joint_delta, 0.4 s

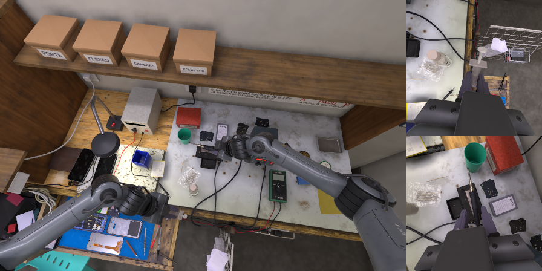R joints 36 32 -67 82 -38 -31 34, 516 -98 920, 35 32 -88, 90 -39 21, 32. L joints 26 47 -65 111 -63 -18 20, 264 105 958, -17 -47 -87, -94 35 0, 16. Torso joints 638. Base. Head -6 66. Camera 219 -6 1748, 41 -4 -91, -10 -99 0

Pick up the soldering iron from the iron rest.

R491446484377577587424500 L500500500500500500500493 B500500500 E501500
